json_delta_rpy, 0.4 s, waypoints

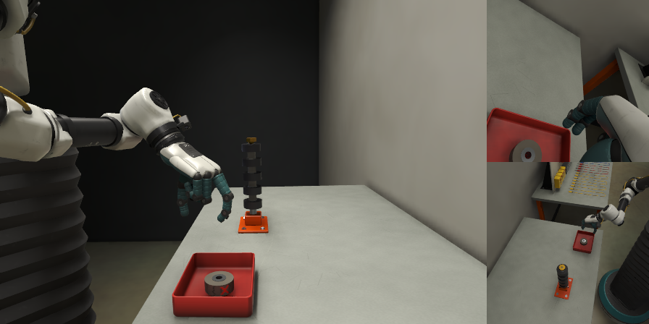R 240 -423 164, 0 0 -100, 34 -94 0, 69, tips 15 5 124, 24 89 125, 6 89 125, -10 40 66, -22 39 59. Base. Camera -146 -886 344, 73 67 -14, 67 -74 -3

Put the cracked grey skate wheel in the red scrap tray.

{"done": true}
